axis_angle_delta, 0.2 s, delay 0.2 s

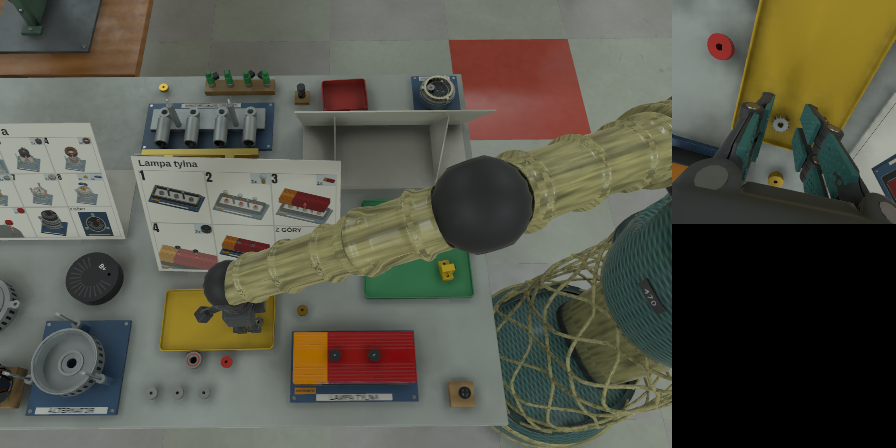R 889 -246 49, 1 0 -100, -25 -97 -1, 32. Base. Camera 789 74 1146, -12 -39 -91, -95 31 0

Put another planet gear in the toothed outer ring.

position: 0.0 0.0 -1.9; rotation: 0.05 0.08 1.00 0.5
base: 0.0 0.0 0.0
